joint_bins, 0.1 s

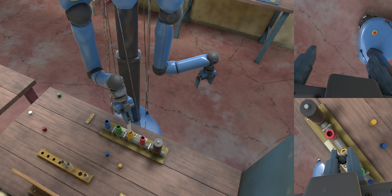R joints -31 -1 129 0 -100 -1, 434 -5 245, 41 24 -88, 52 -85 1, 17. L joints 85 -9 122 0 -113 -70, 105 500 142, 0 0 -100, 26 -97 0, 94. Torso joints 835. Base. Camera 981 23 1135, -61 7 -79, 7 100 3

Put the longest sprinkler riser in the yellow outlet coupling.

128 128 128 128 128 128 1 128 128 128 128 128 128 255 128 128 128 128
